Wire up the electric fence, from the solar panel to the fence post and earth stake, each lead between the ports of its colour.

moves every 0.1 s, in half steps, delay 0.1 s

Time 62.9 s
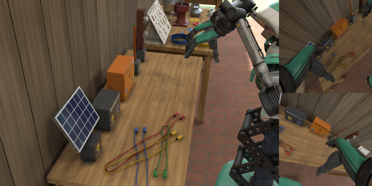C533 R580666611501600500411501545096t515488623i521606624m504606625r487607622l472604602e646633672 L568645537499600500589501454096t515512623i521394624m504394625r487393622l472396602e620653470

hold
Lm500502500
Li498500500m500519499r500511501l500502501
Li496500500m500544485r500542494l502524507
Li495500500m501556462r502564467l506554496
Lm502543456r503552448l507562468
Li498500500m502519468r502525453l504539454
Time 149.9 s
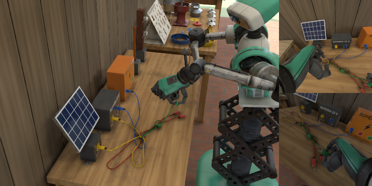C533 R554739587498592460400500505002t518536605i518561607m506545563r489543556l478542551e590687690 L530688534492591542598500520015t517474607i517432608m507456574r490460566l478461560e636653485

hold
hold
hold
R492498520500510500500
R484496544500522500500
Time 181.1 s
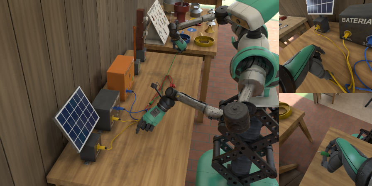C533 R574742760478587544594531487003t518533607i519557608m507546562r490543556l478542550e637667734 L510746548476594524571500571053t515500624i515406625m506457574r490460566l479461560e598689493

L504494494
L504492494
L504490494500502500500t499501500
L504484494
L507468495500504500500
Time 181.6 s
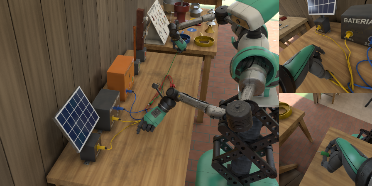C533 R574742760478587544594531487003t518533607i519557608m507546562r490543556l478542550e637667734 L511744546476594524571500570053t515500625i515406625m506457574r490460566l479461560e600687492

L509454495500506500500
L510448492500508500500
L510448492500508500500t500501500
L510448492500508500500
L510448492499508498500
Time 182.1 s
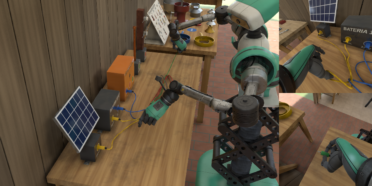C533 R574742760478587544594531487003t518533607i519557608m507546562r490543556l478542550e637667734 L514731545477594526575501566054t515501625i515406625m506457574r490460566l479461560e603678489

L510446492499508498500
R501500502 L510448492502508499500
L508452493502506499500
L509458495500506500500
L505474496
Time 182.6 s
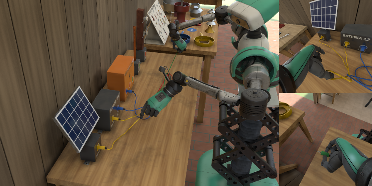C533 R574742760478587544594531487003t518533607i519557608m507546562r490543556l478542550e637667734 L516718543479594527579500561054t516501625i515406625m506457574r490460566l479461560e608669487

Lt498500499
hold
hold
hold
Lt498501500
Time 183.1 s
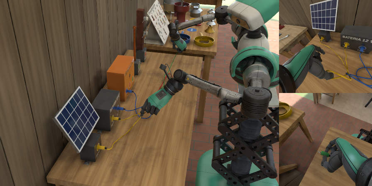C533 R573742760478587544594531487003t518533607i519557608m507546562r490543556l478542550e637667734 L516716542479594527580500560054t516500624i515406625m506457574r490460566l479461560e610667486

hold
L501500502
L495508508506502504500
L488518515513504508500t497501500
L484528521517506511500t498501500
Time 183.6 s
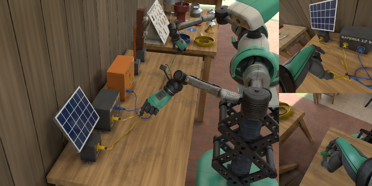C533 R574742760478587544594531487003t518533607i519557608m507546562r490543556l478542550e637667734 L515717544478593530580500559054t515501624i515406625m506457574r490460566l479461560e610667486

L482530526520508514500
L480534528523508515500
L479534529523506515500
L477528532525506516500t501499500
L478524533525506516500
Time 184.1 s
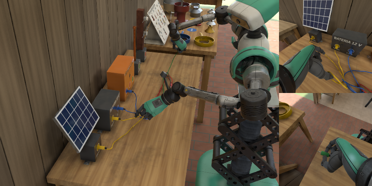C533 R574742760478587544594531487003t518533607i519557608m507546562r490543556l478542550e637667734 L510725552469582549584500554055t513502624i515406625m506457574r490460566l479461560e609669486

L477514536528506518500
L476504539530506517500t501500500
L477498538527504516500
L480498533524504515500
L484500525519502512500
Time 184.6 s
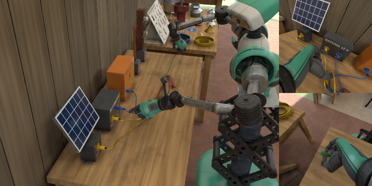C533 R574742760478587544594531487003t518533607i519557608m507546562r490543556l478542550e637667734 L503727562461562569587500549054t515501624i515406625m506457574r490460566l479461560e606676488

L490500519516502509500
L493498511
hold
L500498500
hold
hold
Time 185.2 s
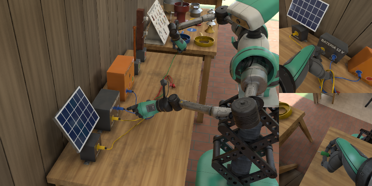C533 R574742760478587544594531487003t518533607i519557608m507546562r490543556l478542550e637667734 L501727566459553574588500548054t515501624i515406625m506457574r490460566l479461560e604681489

L504498492494500496500
L508496487487500492500
R500498500 L510494481480500490500
L513494478476500487500
L516492473473500484500
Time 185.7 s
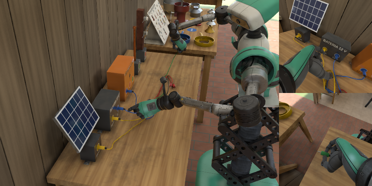C533 R574742760478587544594531487003t518533607i519557608m507546562r490543556l478542550e637667734 L503726562462563568588500548054t515501624i515406625m506457574r490460566l479461560e605678488

R500500500 L517488470471502485500
L517484470474502486500
L518482472478500487500
L515478471479500488500
L516478473481500490500
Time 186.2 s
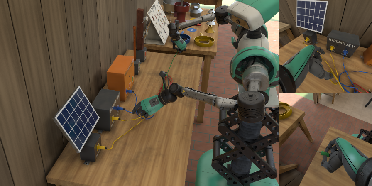C533 R574742760478587544594531487003t518533607i519557608m507546562r490543556l478542550e637667734 L508723554472581551588500548054t515501624i515406625m506457574r490460566l479461560e607672487

Rt501509495i501492496 L513482476484500491500
L508486482487500492500
L505492490
L501496497497500499500
hold
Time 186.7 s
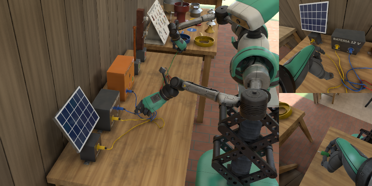C533 R574742760478587544594531487003t518533606i519558608m507546562r490543556l478542550e637667734 L510720549477588541588500548054t515501624i515406625m506457574r490460566l479461560e609669486

L500500500
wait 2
R490494484500490500500t501507496 L510480492500504500500t500495499i500506498
R477486466497478499500i501493496 L520456484497510499500t501491494i500511489e530466494
R465478449497468499500t501506497 L530436478497514499500t500487486i500513485
R458476436499460498500i501493497 L536428476499516498500t501488484i501511485
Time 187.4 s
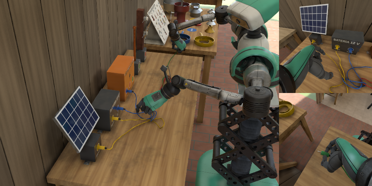C533 R571741756475588541595530494003t518533606i519558608m507546562r490543556l478542550e636667734 L512715547479589541589500545046t515496623i515413623m506457574r490460566l479461560e612665486

R450476427499452498500 L541424472497518499500t501490488i502510492
R445478424499450496500 L544426469497520499500t502489494i502510497
R444482420499448496500t500505497e465484485 L547432466497522497500t501490498i501506499
R444488420499448496500e462482482 L547440466497522497500t500496499i500505499
R443494418499448496500 L540454471497518499500
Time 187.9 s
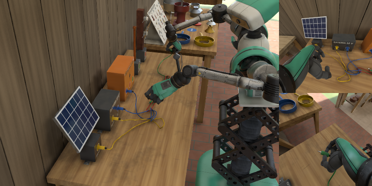C533 R557735737462589526590528534003t519533606i518558609m507546562r490543556l478542550e629664731 L524696540487590542595500530019t517478607i517429608m506457574r490460566l479461560e629651486

R443500418499448496500 L530468478499514498500i500502500
R442508421499448496500 L517484488499508498500t501500500
R441514424501448496500 Lt500499500
R443520423501448497500 L500500500t500498499i501504499m500500499l500500499
R443522423501448497500t500506497i501492496 Lt500498500i500501500m500499500
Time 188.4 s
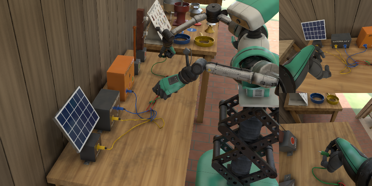C533 R541736714458591505564526572003t519533606i518558609m507546562r490543556l478542550e618662725 L531688535491591541598500520017t517476606i517432608m506457574r490460566l479461560e638649487

R446524428501452497500t500507496i502491495e459502468 Lt500497499i500503499
R452524437499458498500t500509495i502490494e461502467 Lt500499501i499498501m500500501
R455520457499470498500t501510495i503489493
R456516480500482500500t501511494i502488493 Li500498500l500500501
R460510495i502487493
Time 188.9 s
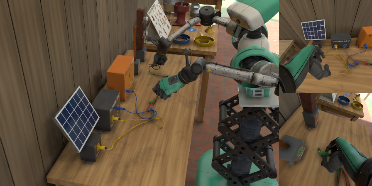C533 R527742696462592489531524592003t518534606i519558608m507546562r490543556l478542550e606663716 L531688535491591541598500520014t517474606i517432608m506457574r490460566l479461559e638649487

R468506505t501510495i500488494
R481502505t501506497i502492496
Rt500504498i501494497
hold
hold
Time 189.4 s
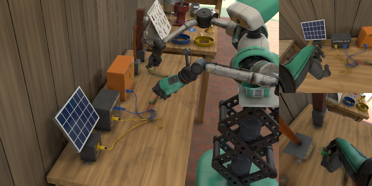C533 R520744696462592487528524593003t518534606i518558608m507546562r490543556l478542550e603665713 L531688535492591541598500520015t517474607i517432607m506457574r490460566l479461560e638649487

hold
hold
hold
R486502503501498502500
R474504503501496504500
R471504502
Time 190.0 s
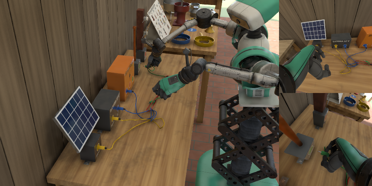C533 R519745696461591487527524593003t518533606i518558608m507546562r490543556l478542550e602665712 L531688535491591541598500520015t517474607i517432607m506457574r490460566l479461560e638649487

R474502503501498502500
R480500503
R486500503
R488498502
R488498502501502502500
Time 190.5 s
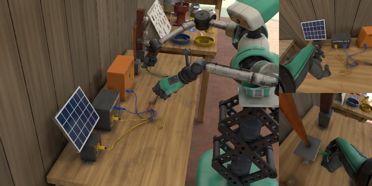C533 R513745697461591487526524593003t518533606i518558608m507546562r490543556l478542550e599667709 L531688535491591541598500520015t517474607i517432607m506457574r490460566l479461560e638649487

hold
Rt501506497i502492496
R496500501t501507497i502490495
Rt501508496
Rt502510496i502488494
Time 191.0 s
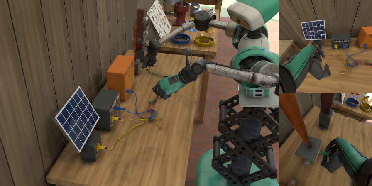C533 R512745697460591488527524593003t517534606i519558608m507546562r490543556l478542550e599668708 L531688535491591541598500520015t517474607i517432607m506457574r490460566l479461560e638649487

Rt502511495i502487493
Rt502512494i502486492
hold
hold
Rt502512494
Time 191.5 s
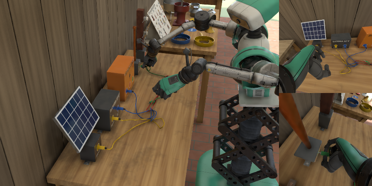C533 R512746698460591488527524593002t517534606i523557608m507546562r490543556l478542550e599668708 L531688535491591541598500520015t517474607i517432607m506457574r490460566l479461560e638649487

hold
Rt503515492i499484490m500499501l500499501
Rt504522486i500478484r500499501
Rt505524484i502476482
Rt505525484
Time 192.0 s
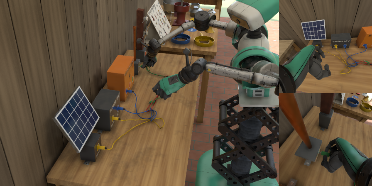C533 R512745697460591488527524593002t517534606i519557608m507545563r490543556l478542551e599668708 L531688535491591541598500520015t517474607i517432607m506457574r490460566l479461560e638649487

Rr500501499
Ri505477483
R494498500
R487498498500504500500
R476496498500508500500
R471496496500510500500
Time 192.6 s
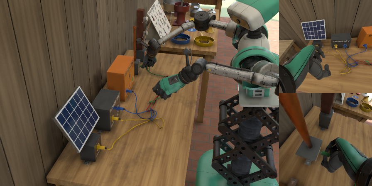C533 R511745697460591488528524593001t518535606i519557608m507545563r490543556l478541551e598668707 L531688535491591541598500520015t517474607i517432607m506457574r490460566l479461560e638649487

R471496496500510500500
R471496498t504523485
hold
hold
hold
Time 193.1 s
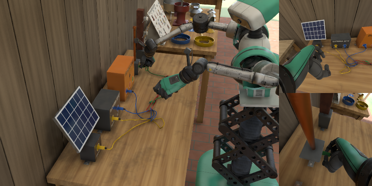C533 R509745697460591491535524591000t514536605i518558608m507545563r490543556l478541551e595670702 L532688535491591541598500520015t517474607i517432607m506457574r490460566l479461560e638649487

hold
R489496498501494502500
R495496498501488502500
R498498501500486500500
R500498500499488498500
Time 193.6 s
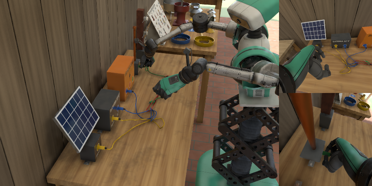C533 R509745697459591490531524592000t515536605i518558608m507545563r490543556l478541551e596669704 L531688535491591541598500520015t517474607i517432607m506457574r490460566l479461560e638649487

R500498500500492500500
R499498498500496500500t505522486i506475482
Rt504516491i504482488m500500502r500499502l501500501
Rt502503499i501497496m500499507r500498505l501499503
Rt501492501i499508499m500499508r500496507l501498507
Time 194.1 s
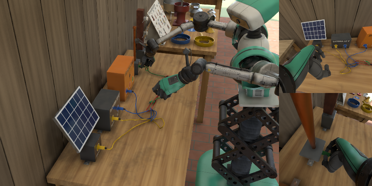C533 R509745698460591488526524594001t517536605i518558608m507545563r490543556l478541551e597668706 L531688535491591541598500520015t517474607i517432607m506457574r490460566l479461560e638649487

Rt501491502i499510500r500498507
Rt501489502i499510500m499500506
Rt500495501i499505501r500501504l500500502
Ri500501500m500500502r500500503l500500502
R503500501t499501499i500499500m500500502
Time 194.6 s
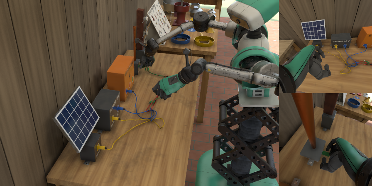C533 R509745697460591488526524594015t518526607i517569608m506543572r490540564l479539558e597668706 L531688535491591541598500520015t517474607i517432607m506457574r490460566l479461560e638649487

R515490501
R532478499i500499500
R546466498
R551464499r500500499
R544468499
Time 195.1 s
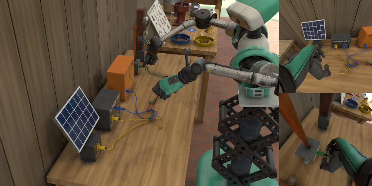C533 R515741697460591488526524594015t517526606i517568608m506543575r490540567l478539560e601665711 L531688535492591541598500520015t517474607i517432607m506457574r490460566l479461560e638649487

R533474499
R518486498
hold
hold
hold
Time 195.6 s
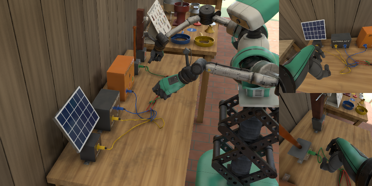C533 R522735697460591488526524594015t517526606i517568608m506543575r490540566l478539560e606661716 L531688535491591541598500520015t517474607i517432607m506457574r490460566l479461560e638649487

R511494500502486499500
R524486502504472499500
R535478502506458500500
R541476502509448501500e562480543
R546476503510440503500
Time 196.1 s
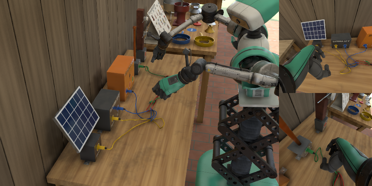C533 R527732697463591483508521597015t517526606i517568608m506543575r490540566l478539560e613659721 L531688535492591542598500520015t517474607i517432607m506457574r490460566l479461560e638649487

R547480502510436503500t500497500i500503500
R549486501510436503500t499492501i499508500
R549490501508436505500t498486506i498513505m500500499
R550498503508434505500t498484513i499513512
R549506501507434508500i499508511
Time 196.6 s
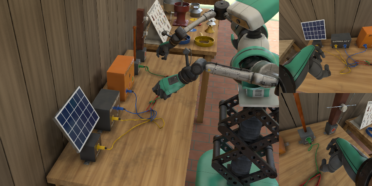C533 R540728697473592472452512587026t516519608i516576609m506543575r490540566l478539560e635660733 L531688535492591542598500520015t517474607i517432607m506457574r490460566l479461560e638649487

R549512501505436509500t499494507i500506507
R549516501505436509500t499499502
R545518501503440508500t500499501
R539520501502448506500t501499501
R529518502502460506500
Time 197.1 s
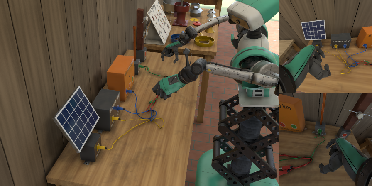C533 R553730696485592464411503545042t514507620i515587621m506543574r490540566l478539560e659669737 L531688535491591542598500520015t517474607i517432607m506457574r490460566l479461560e638649487

R520512501500472506500
R511506500499484504500
hold
hold
hold
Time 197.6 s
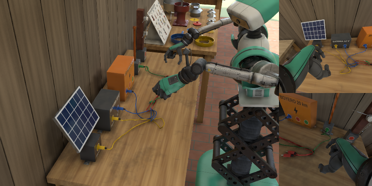C533 R558733696490592461403499523044t515506620i515587621m506543574r490540566l478539560e666672737 L531688535491591541598500520015t517474607i517432607m506457574r490460566l479461560e638649487

B499503500
B498512500
B496524500
R500496494502500499500 B494535500
B493541501
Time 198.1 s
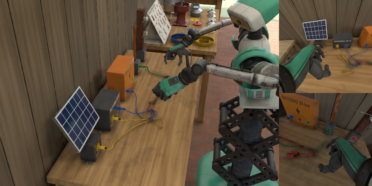C533 R558733691490591461403499524044t515506620i515587621m506543574r490540566l478539560e665672732 L531688529491591541598500520015t517474607i517432607m506457574r490460566l479461560e637649482

R500496494 B492541501
B493537500
B495528500
B497516500
hold
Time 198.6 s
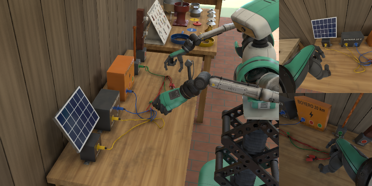C533 R557733669490592462403499523044t515506620i515587621m506543574r490540566l478539560e664672711 L530689507491590542598500520015t517474607i517432607m506457574r490460566l479461560e636649461

hold
hold
hold
hold
R489508487501494504500
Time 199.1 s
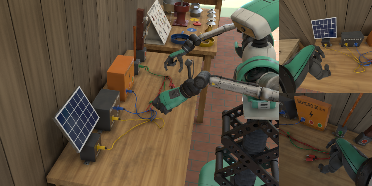C533 R557733670490592461403500523044t515506620i515587621m506543574r490540566l478539560e664672710 L530688508491591541598500520015t517474607i517432607m506457574r490460566l479461560e636649460

R477520478503488509500
R464530470503484514500
R457534464502482516500
R464536466503484514500
R473534472502488512500
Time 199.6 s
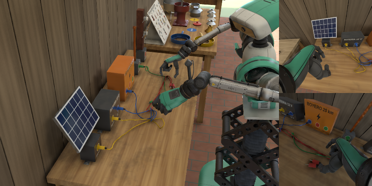C533 R549740663486591461401489511044t515506620i515587621m506543574r490540566l478539560e654670711 L530688508491591541598500520015t517474607i517432607m506457574r490460566l479461560e636649460

R485532482501492508500
R497530491
R505524496
R511518496
R518512496
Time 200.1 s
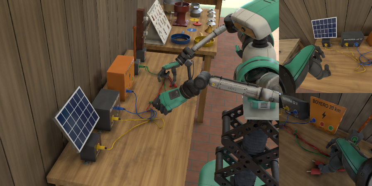C533 R546747659484591461401485506043t515506620i515587621m506543574r490540566l478539560e647672710 L530688508491591541598500520015t517474607i517432607m506457574r490460566l479461560e636649460

R521506499
R522504501
R523506498
R525506498
R523506498t500501497i500498495
